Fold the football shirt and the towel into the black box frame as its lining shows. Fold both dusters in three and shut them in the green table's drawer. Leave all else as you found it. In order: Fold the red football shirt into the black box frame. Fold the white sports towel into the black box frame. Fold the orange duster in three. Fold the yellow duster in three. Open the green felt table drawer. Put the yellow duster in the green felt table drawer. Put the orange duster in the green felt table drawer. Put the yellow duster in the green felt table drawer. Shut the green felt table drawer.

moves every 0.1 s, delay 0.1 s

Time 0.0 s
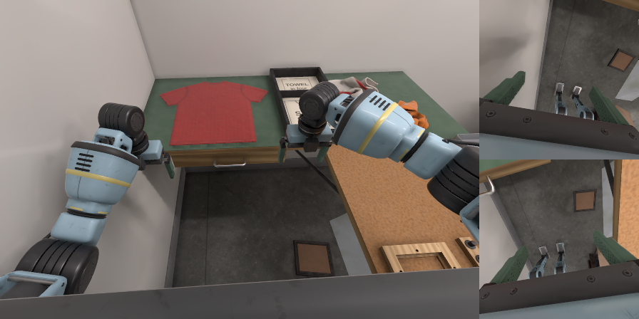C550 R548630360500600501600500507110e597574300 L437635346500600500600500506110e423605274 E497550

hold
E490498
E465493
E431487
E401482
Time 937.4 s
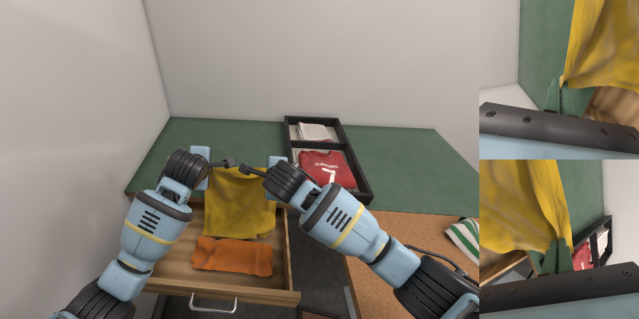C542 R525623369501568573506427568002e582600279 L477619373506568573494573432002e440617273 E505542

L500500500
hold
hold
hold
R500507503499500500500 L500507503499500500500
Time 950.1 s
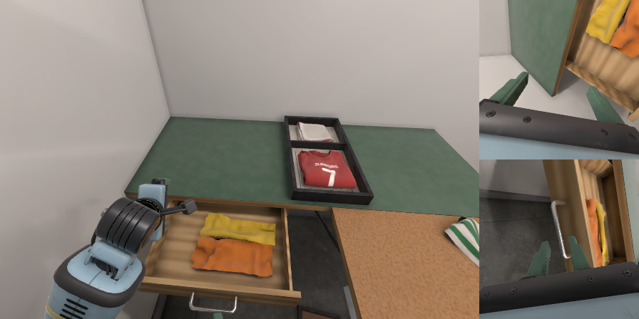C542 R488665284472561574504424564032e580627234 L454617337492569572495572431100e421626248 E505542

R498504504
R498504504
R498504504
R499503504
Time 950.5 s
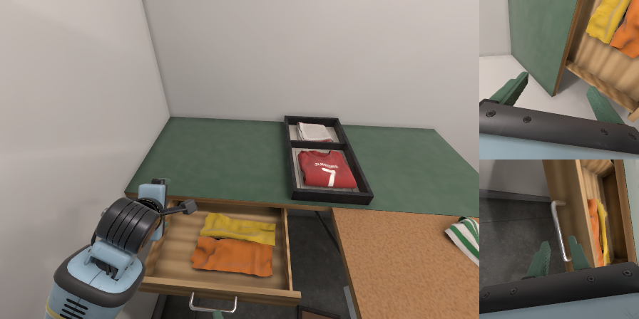C542 R487667285472561574504424564032e579627235 L454617337492569572495572431100e421626248 E505542

R499503504
R499504504e498499506
R498504504
R498503504
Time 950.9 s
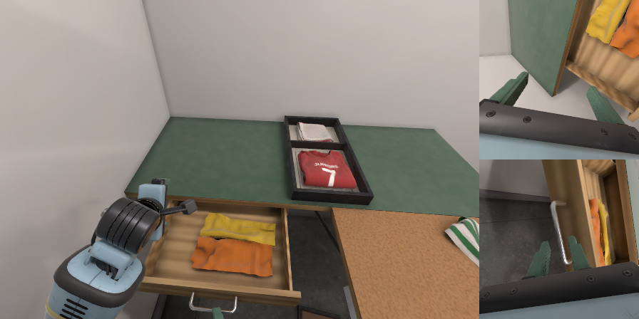C542 R486668287472561574504423564032e578627237 L454617337492569572495572431100e421626248 E505542

R498503504
R499503504
R499503505
R498503505
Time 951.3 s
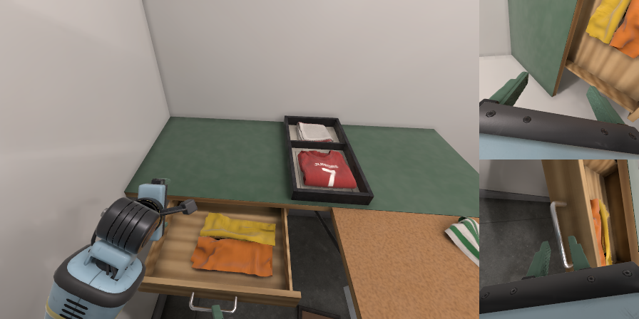C542 R486670289472561574504424564032e577627237 L454617337492569572495572431100e421626248 E505542

R498504504
R498504504
R498503504
R498503504
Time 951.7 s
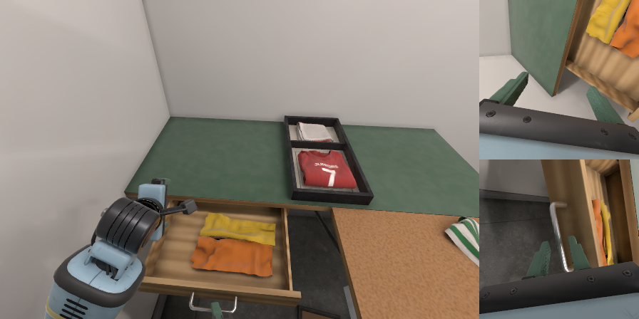C542 R485671291472561574505423564032e576627238 L454617337492569572495572431100e421626248 E505542

R499504504
R499504504
R499503504
R498503504
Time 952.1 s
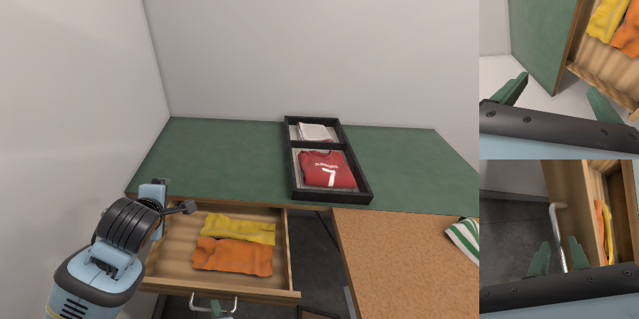C542 R484673293472561574504423564032e575627239 L454617337492569572495572431100e421626248 E505542

hold
hold
hold
R500500500500500500468
hold
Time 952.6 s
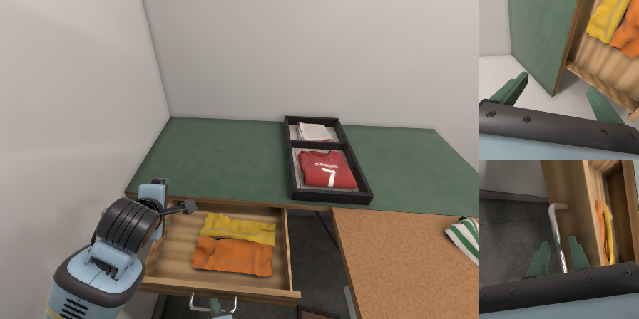C542 R484673293472561574504424564031e574627239 L454617337492569572495572431100e421626248 E505542

hold
hold
hold
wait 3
R500501500
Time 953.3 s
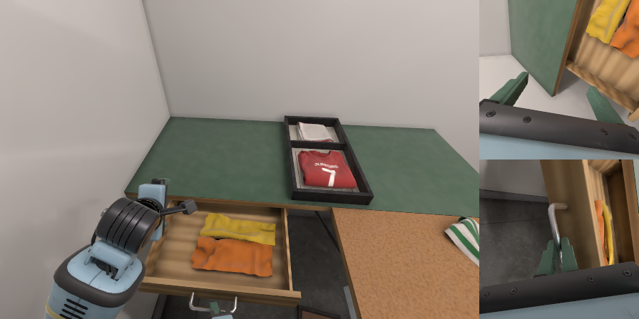C542 R484673294472561574504423564010e574627240 L454617337492569572495572431100e421626248 E505542

R500501501
R501501503
R501501506
R501501510
R502501514
R502501518
R502501521
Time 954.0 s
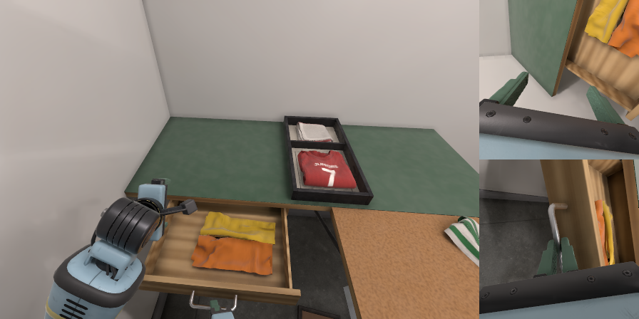C542 R484673296471561574504424565010e574627241 L454617337492569572495572431100e421626248 E505542

R502501522
R502501523
R503501525
R503501528
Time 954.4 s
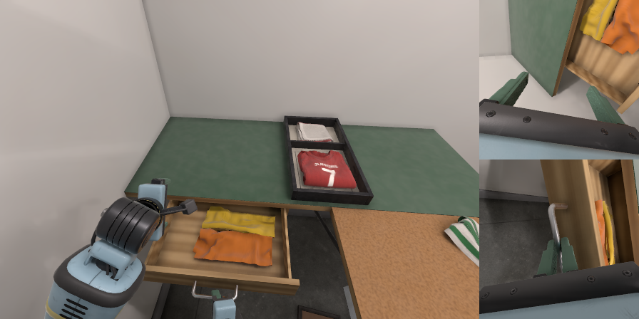C542 R484673303471561574504424565010e574625245 L454617337492569572495572431100e421626248 E505542

R503501529
R503501529
R503501530
R503501531
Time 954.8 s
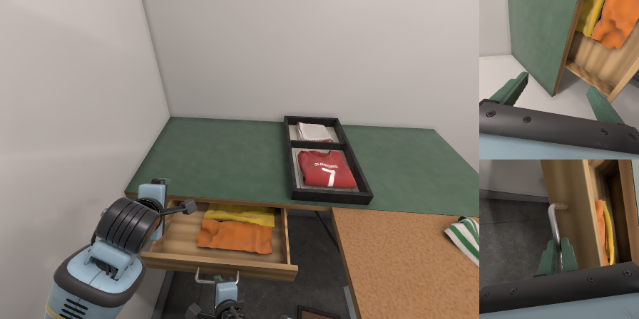C542 R485673313471561574504424565010e573624250 L454617337492569572495572431100e421626248 E505542

R503501532
R503501532
R503502532
R503502532
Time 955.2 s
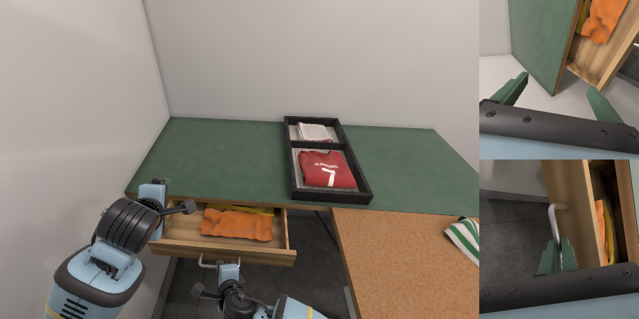C542 R486673324471561574504424565010e571621256 L454617337492569572495572431100e421626248 E505542

R503501532
R503501531501501500500
R503501531
R503501530
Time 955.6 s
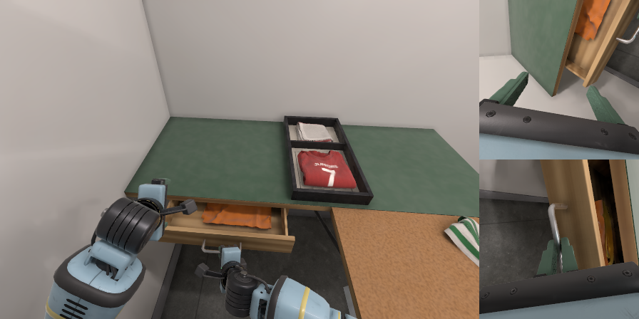C542 R487673336471561574504424564010e568618261 L454617337492569572495572431100e421626248 E505542

R503501529
R503501528
R503501526
R503501525
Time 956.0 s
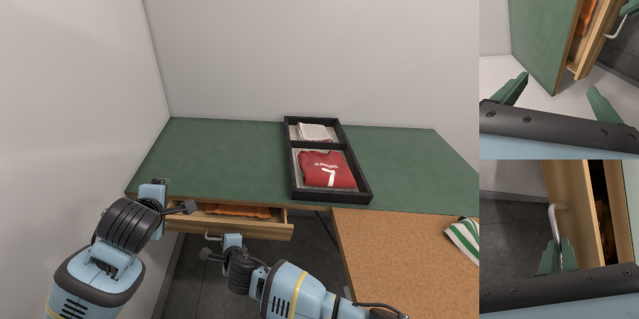C542 R488673345471561574504424564010e566616265 L454617337492569572495572431100e421626248 E505542

R503501523
R503501521
R502501519
R502502518
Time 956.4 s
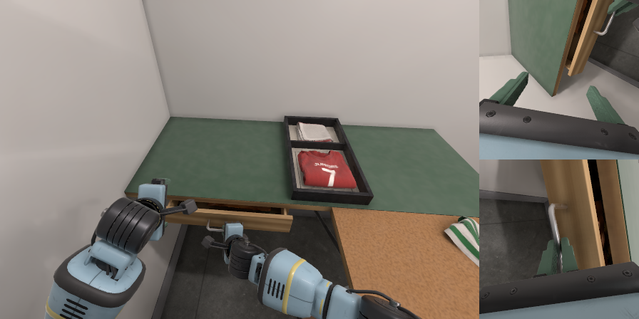C542 R488673354471561574504423564010e562612270 L454617337492569572495572431100e421626248 E505542

R502502515
R502502512
R502502511
R502501509
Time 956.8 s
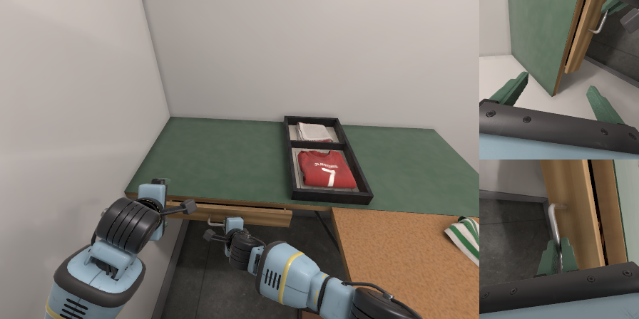C542 R489673358471561574504423564010e560611272 L454617337492569572495572431100e421626248 E505542

hold
hold
R501501506
R502501507
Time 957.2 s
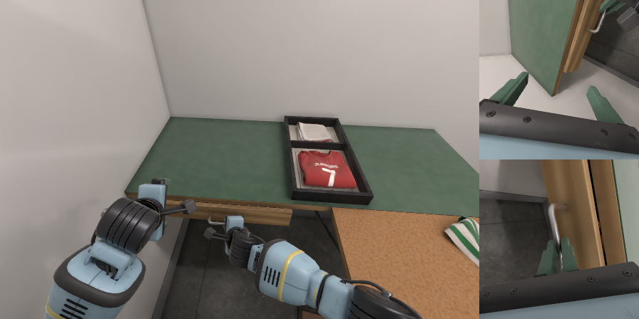C542 R489673359471561574504423564010e559611272 L454617337492569572495572431100e421626248 E505542

R502501508
R502501509
R502501509
R502501509
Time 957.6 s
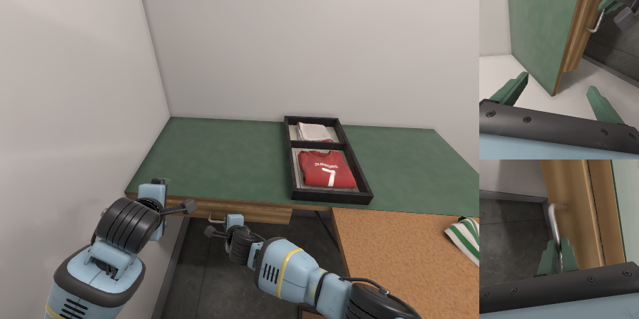C542 R489673361471561574504423564010e558610273 L454617337492569572495572431100e421626248 E505542

R502501510
R502501510
R502501509
R502501508
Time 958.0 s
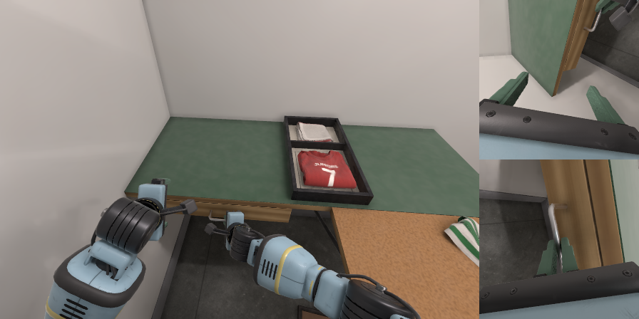C542 R489673363471561574504423564010e557609274 L454617337492569572495572431100e421626248 E505542

R502501508
R502501508
R502501508
R502501508
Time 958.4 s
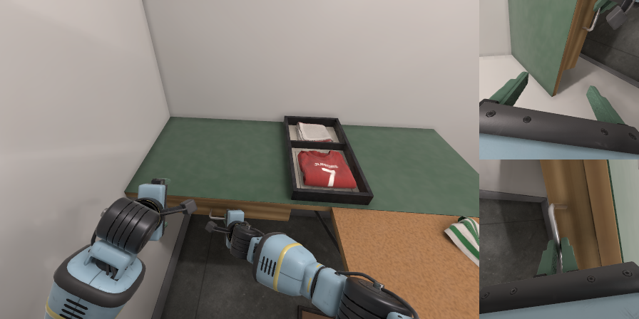C542 R489673364471561574504423564010e556608274 L454617337492569572495572431100e421626248 E505542

hold
R502501507
R502501507
R502501507
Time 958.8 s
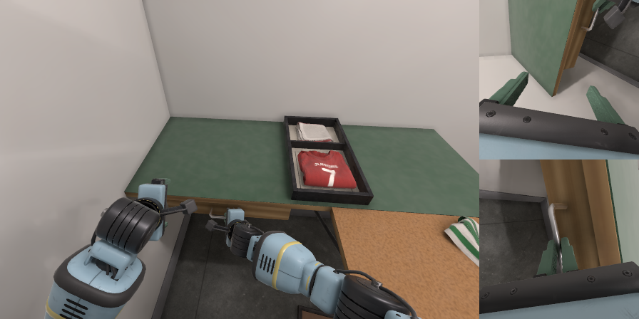C542 R489673365471561574504423564010e555607275 L454617337492569572495572431100e421626248 E505542

R502501507
R502501508
R502501509
hold
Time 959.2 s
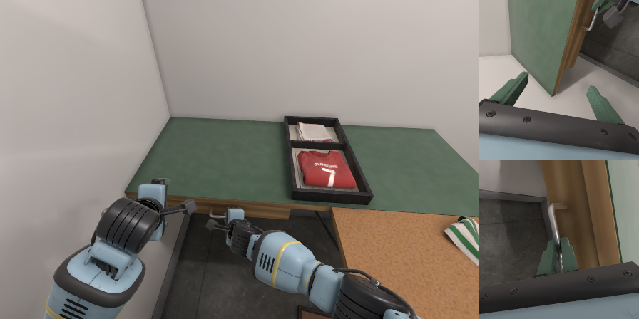C542 R489673366471561574504424564010e554607275 L454617337492569572495572431100e421626249 E505542

R502501510
R502501511
R502500511
R502500512
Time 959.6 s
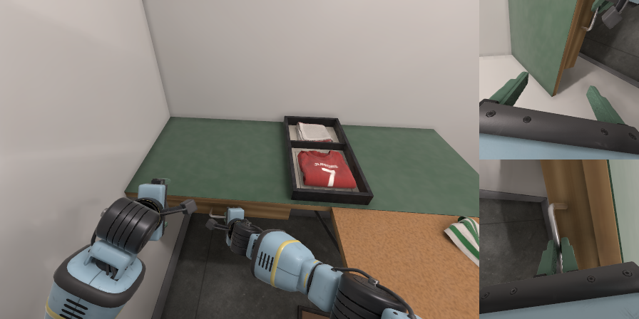C542 R489673366471561574504424565010e554607275 L454617337492569572495572431100e421626249 E505542

R501500501501500500500
R501499500501501500500
hold
hold
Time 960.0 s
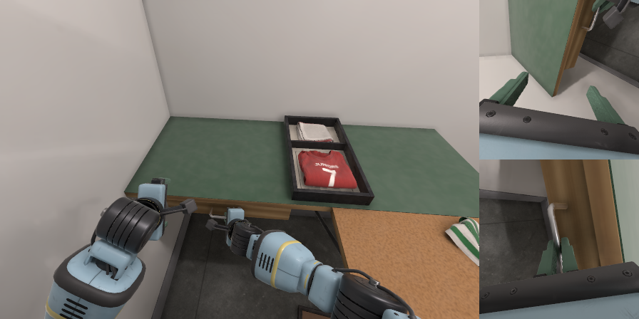C542 R489673366471561574504424564010e553607274 L454617337492569572495572431100e421626248 E505542

hold
hold
R502498501501501500500
hold
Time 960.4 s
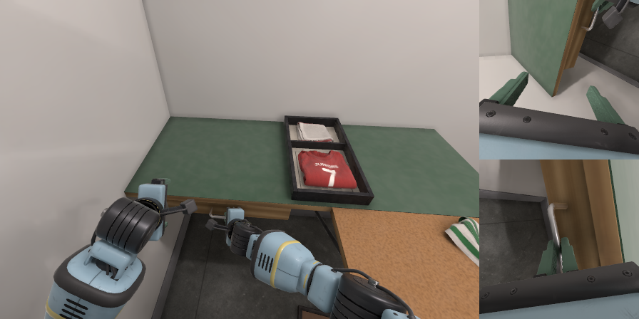C542 R489673366471561574504423564010e553607274 L454617337492569572495572431100e421626248 E505542

hold
R502498502
hold
R502498503
hold
R502498504
hold
R502498505
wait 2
R502498506
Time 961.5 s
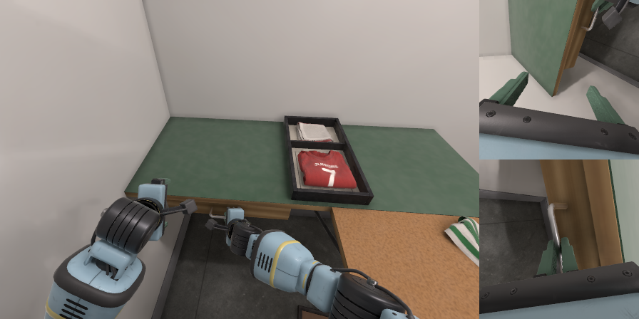C542 R489673366471561574504424564010e553607275 L454617337492569572495572431100e421626248 E505542

hold
R502498507
hold
R503498508
hold
R500500501500500500500
R501499501501501500500
hold
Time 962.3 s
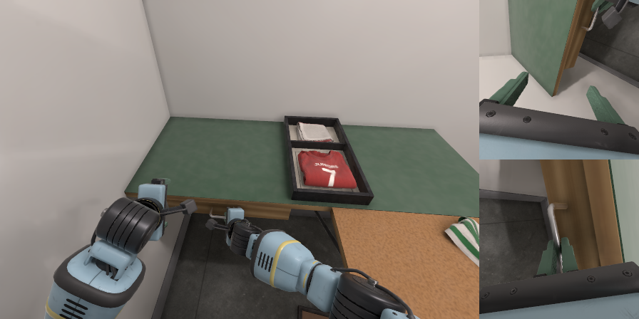C542 R489673366471561574504423564010e553607274 L454617337492569572495572431100e421626248 E505542

hold
hold
hold
R502498501501501501510
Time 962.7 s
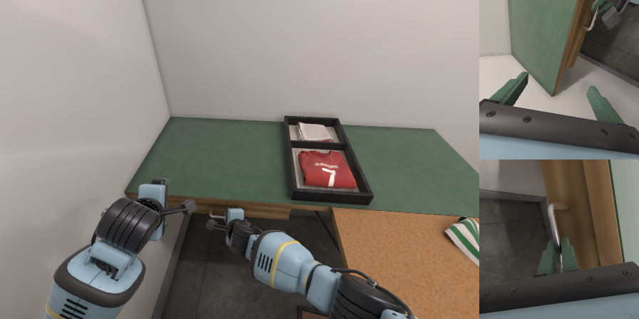C542 R489673366472561574504423564010e553607274 L454617337492569572495572431100e421626248 E505542

R502498501501501501520
hold
hold
hold
R500499499
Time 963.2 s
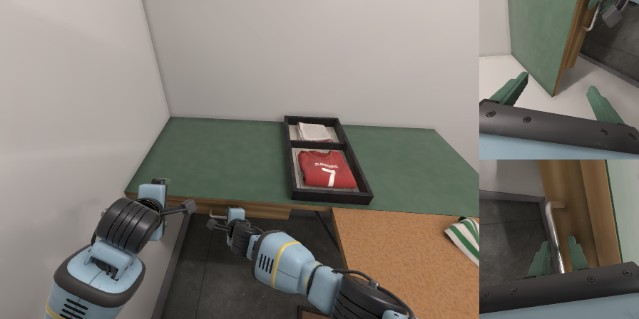C542 R490673366472560575505423563030e554607274 L454617337492569572495572431100e421626248 E505542

R502495494
R505490488
R506487484
R506487484500500499503
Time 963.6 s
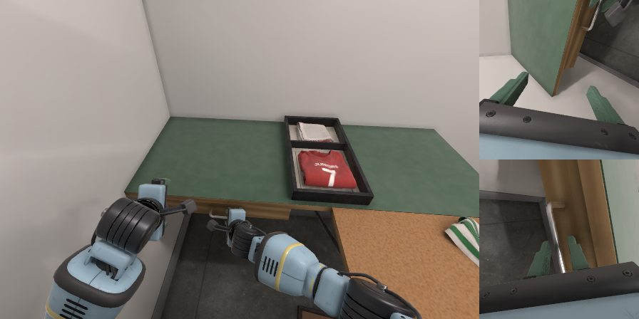C542 R491670363472560575505423563030e562610272 L454617337492569572495572431100e421626248 E505542

R506487485
R507486485500500500511
R515482483499501499500
R524477481499503498512
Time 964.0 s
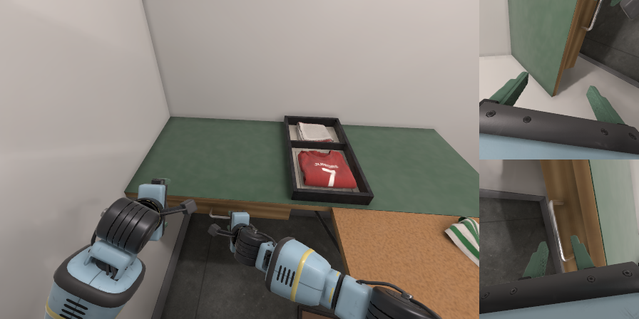C542 R495664355472560575505423564044e572612270 L454617337492569572495572431100e421626248 E505542

R529475481499504498500
R529475481499504498512
R528475481499504497500e531495495
R528474480498504497512
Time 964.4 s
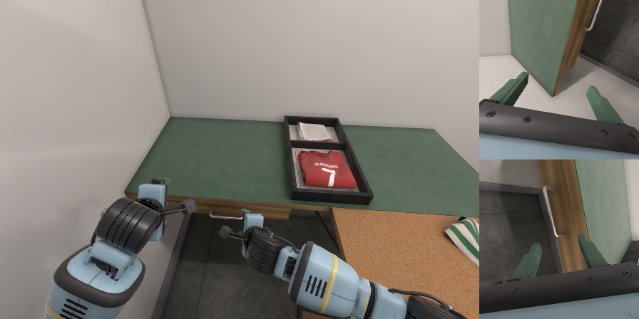C542 R507653347479562575506424565068e587611267 L454617337492569572495572431100e421626248 E505542

R529474481498504497500
R529475482499504497506 L500499500500500500503
R529476483499503497500
R529477486499503498506
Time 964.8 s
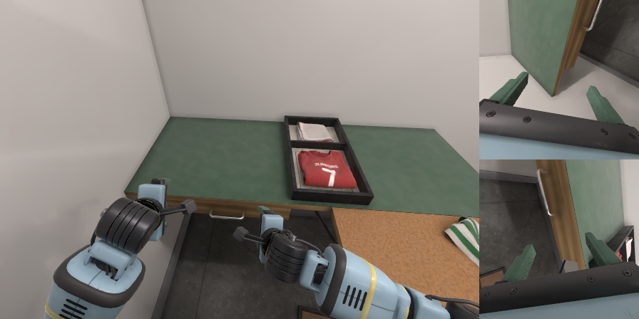C542 R519642338485565575506425566086e598608264 L454617337492569572495572431103e421626248 E505542

R530477487499503498500
R530478487499503497506 L500500500500500500503
R530478487499503497500
R530477487499503497506
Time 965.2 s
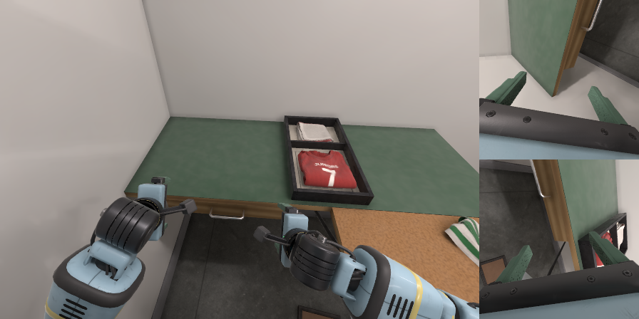C542 R532632332491566574506426567098e609604260 L454617337492569572495572431106e421626248 E505542

R529478486498503498500e524483494
R529478486499503498506 L500500500500500500504
R530477487499503497500
R527480487499502497500
